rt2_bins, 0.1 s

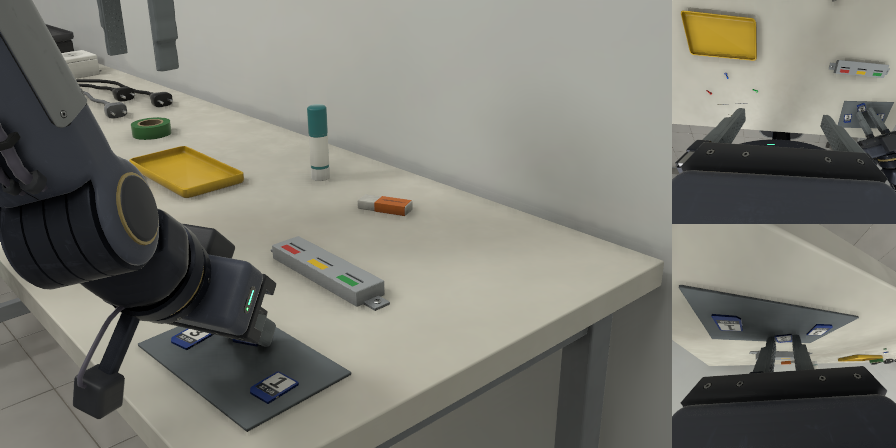R 388 -237 869, 62 33 -71, -47 88 1, 23. L 445 26 1056, 0 0 -100, 0 -100 0, 110. Camera 120 -733 1197, 55 74 -39, 79 -61 -4

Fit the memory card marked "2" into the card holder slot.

0 130 128 134 115 122 139 215 128 128 128 128 128 128 0
